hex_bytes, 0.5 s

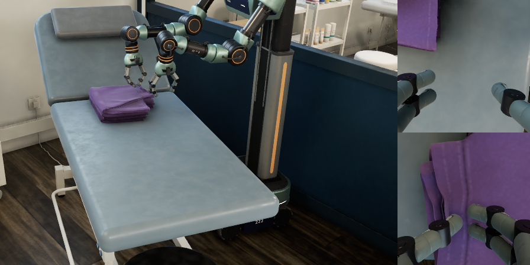R -253 816 2214, 15 98 -14, -90 7 -43, 5, tips 0 -10 144, 12 12 145, -12 12 146. L -111 760 1989, -4 98 21, 91 -5 41, 60, tips 0 39 145, 12 -38 147, -12 -38 147. Base. Camera 913, 2 43 90, 100 -5 0

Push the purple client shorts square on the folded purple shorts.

7DD81D8897F37CB803F0980078C83680083482380084B81F800800800800800800850800800800800800800800800800800800800
